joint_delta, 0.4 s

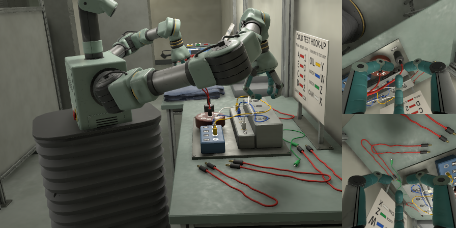R joints 112 52 -92 101 138 -120 -8, 512 -300 251, 18 -3 -98, -14 99 -6, 36, tips 0 -26 133, 23 13 133, -22 13 133. L joints 106 56 -83 116 134 -122 -8, 474 289 229, 26 5 -97, 33 94 13, 25, tips 0 21 133, 18 -11 133, -18 -10 132. Torso joints 316. Base. Camera -138 -1248 561, 31 91 -29, 94 -34 -8

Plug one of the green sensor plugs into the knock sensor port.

R426399475218475525502500i500500500m500500500 L500501500501500500500501t500501500i500500500m500500500 B500500500
